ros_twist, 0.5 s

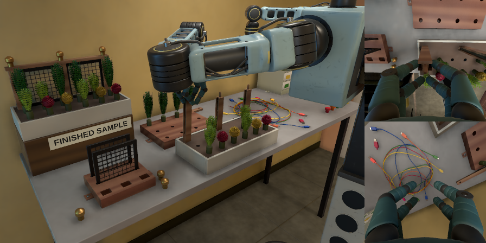R 483 -289 254, 0 0 -100, 64 77 0, 32, tips 19 -24 131, 19 24 131, -19 24 131, -19 -24 131. L 410 194 221, 0 0 -100, -17 -99 0, 18, tips 19 17 131, 19 -18 131, -19 -8 128, -19 9 128. Base. Camera -190 871 552, 63 -66 -41, -73 -69 0

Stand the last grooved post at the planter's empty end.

right_twist: {linear: {x: 0.000, y: 0.000, z: 0.000}, angular: {x: 0.00, y: 0.00, z: 0.00}}
right_gripper: {position: 0.032}
right_thumb: {thumb_x: 0.000, thumb_y: 0.000, thumb_z: 0.000}
right_index: {index_x: 0.000, index_y: 0.000, index_z: 0.000}
right_middle: {middle_x: 0.000, middle_y: 0.000, middle_z: 0.000}
right_ring: {ring_x: 0.000, ring_y: 0.000, ring_z: 0.000}
left_twist: {linear: {x: 0.000, y: 0.000, z: -0.057}, angular: {x: 0.00, y: 0.00, z: 0.00}}
left_gripper: {position: 0.003}
left_thumb: {thumb_x: 0.000, thumb_y: 0.000, thumb_z: 0.000}
left_index: {index_x: 0.000, index_y: 0.000, index_z: 0.000}
left_middle: {middle_x: 0.000, middle_y: 0.000, middle_z: 0.000}
left_ring: {ring_x: 0.000, ring_y: 0.000, ring_z: 0.000}
cmd_vel: {linear: {x: 0.000, y: 0.000}, angular: {z: 0.000}}
